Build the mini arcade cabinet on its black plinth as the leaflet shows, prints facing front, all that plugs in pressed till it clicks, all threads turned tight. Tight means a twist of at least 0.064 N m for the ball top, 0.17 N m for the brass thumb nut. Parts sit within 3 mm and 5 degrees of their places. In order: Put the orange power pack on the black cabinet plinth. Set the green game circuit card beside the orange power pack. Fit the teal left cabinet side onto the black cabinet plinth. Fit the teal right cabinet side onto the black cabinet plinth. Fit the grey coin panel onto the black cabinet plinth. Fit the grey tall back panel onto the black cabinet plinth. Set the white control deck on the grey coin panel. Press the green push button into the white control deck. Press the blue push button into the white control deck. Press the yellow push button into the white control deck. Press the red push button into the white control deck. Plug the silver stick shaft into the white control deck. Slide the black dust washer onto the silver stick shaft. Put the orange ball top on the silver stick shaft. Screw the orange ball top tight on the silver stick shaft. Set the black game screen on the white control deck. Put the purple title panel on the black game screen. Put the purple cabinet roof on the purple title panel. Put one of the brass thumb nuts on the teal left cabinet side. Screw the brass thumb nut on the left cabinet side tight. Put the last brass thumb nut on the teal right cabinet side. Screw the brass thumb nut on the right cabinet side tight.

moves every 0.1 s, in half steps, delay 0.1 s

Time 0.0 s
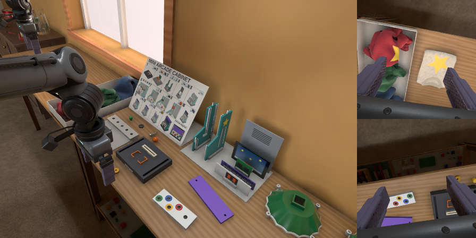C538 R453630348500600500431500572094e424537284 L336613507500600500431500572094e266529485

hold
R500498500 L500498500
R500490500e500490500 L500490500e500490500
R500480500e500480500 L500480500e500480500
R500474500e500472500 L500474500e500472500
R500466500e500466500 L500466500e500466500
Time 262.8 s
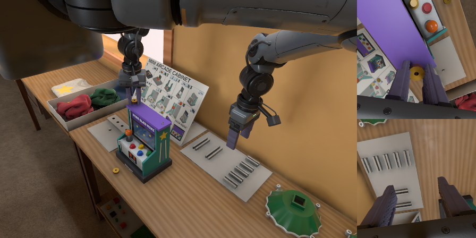C538 R554627380500600500428500430068e562517318 L464630433500600499400500504024e439515487

L499500498499564498500
L499500498500522500500
hold
hold
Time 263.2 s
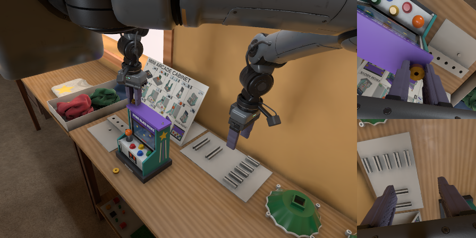C538 R554627380500600500428500430068e562517318 L464630433501600500409501542024e441512486

L499500498498492501510
L499500498498480501507
L500500500500444500500
L502500499500406500500
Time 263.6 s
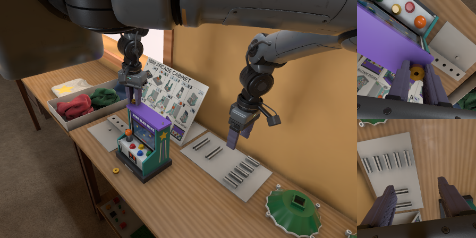C538 R554627380500600500428500430068e562517318 L464630433501600499405501530025e440512486

L500500500500390500500
L500500500500388500500
L501500502498388501500e483522507
L501500502498388501500
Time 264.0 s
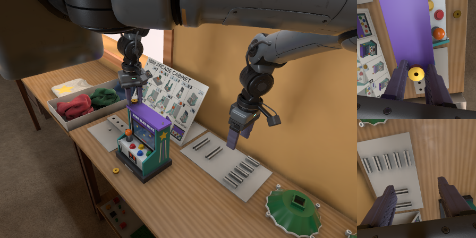C538 R554627380500600500428500430068e562517318 L464630433501600499414500450031e437518488

L501500502500388500500
L499502498501388502500
L500500500500388500500e490520503
L501500502500388500500
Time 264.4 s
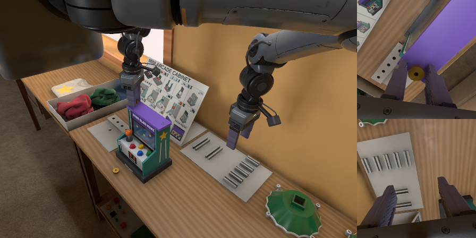C538 R554627379500600500428500430068e562517318 L464630433500600500482500402031e434524490

L498500501498388501500
L499500498498388501500
L500500500501388502500e492518502
L501500502501388502500
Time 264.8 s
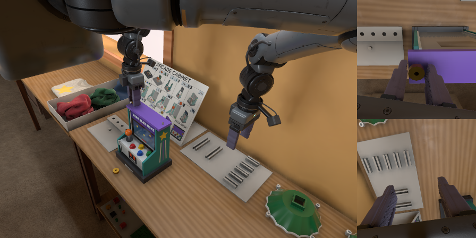C538 R554627380500600500428500430068e562517318 L464630433501600499555499416031e430528491

L500500500500388500500
L498500501500388500500e490516501
L500500500498388501500e497502499
L500500500498388501500e504490499
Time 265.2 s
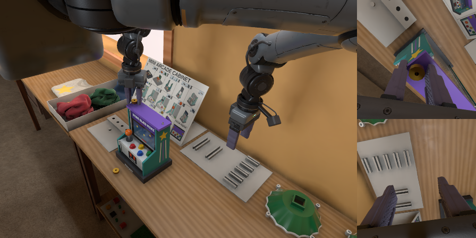C538 R554627380500600500428500430068e562517318 L464630433501600499600499498031e428532491

L500500500501388502500
L500500500501388502500
L499500498498388501500e502494499
L499500498498388501500
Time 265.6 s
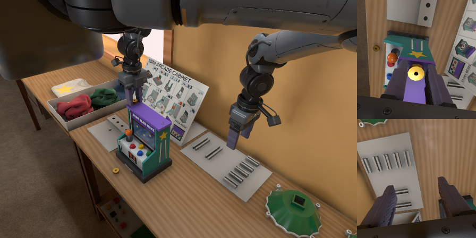C538 R554627379500600500428500430068e562517318 L464630433500600499566500575031e428533491

L500498500500388500500e496506501
L497500499500396500500
L500500500500436500500
L500500500500478500500
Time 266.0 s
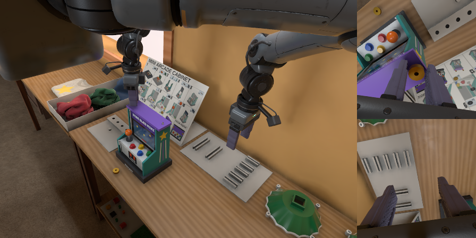C538 R554627380500600500428500430068e562517318 L463629433501600499493501600031e427534492

hold
hold
L502500499500508500496
L502500499500520500500
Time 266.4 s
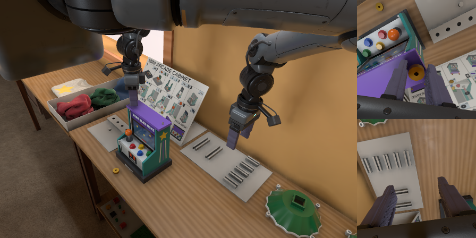C538 R554627380500600500428500430068e562517318 L463629433501600499489501599031e427534492

L500500500500556500496
L498500501500594500496e510480499
L500500500500610500500
L501500502500612500500
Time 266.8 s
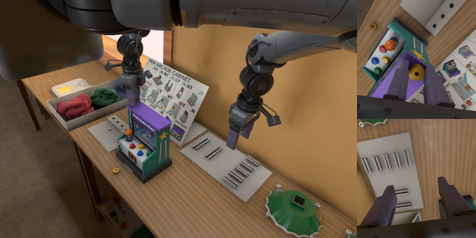C538 R554627380500600500428500430068e562517318 L463629433501600499541500591027e428532492

L501500502500612500500e510480499
L501500502502612499496
L501500502501612497500e515478493
L501500502501612497496
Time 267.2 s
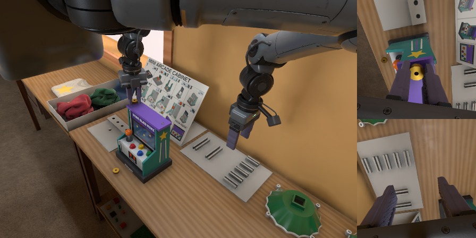C538 R554627379500600500428500430068e562517318 L464630433500600499596500528023e431528491

L501500502502612499505
L503500501502612499500e517476495
L503500501501612497500
L503500501501612497500e516476491
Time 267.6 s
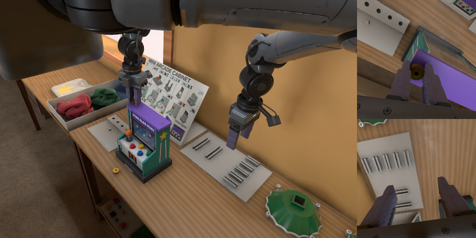C538 R554627379500600500428500430068e562517318 L464630433500600499589500454022e434523490

L502500499501612497500
L502500499499612498500
L502500499499612498500e516472491
L502500499501612497500e514478491
